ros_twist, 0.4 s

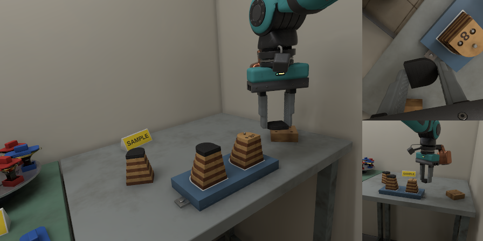R 535 88 104, 0 0 -100, 17 99 0, 40. Camera 93 328 263, 96 -7 -28, -10 -99 -11

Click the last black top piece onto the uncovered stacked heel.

twist: {linear: {x: -0.017, y: 0.102, z: 0.048}, angular: {x: 0.00, y: -0.01, z: -1.43}}
gripper: {position: 0.029}
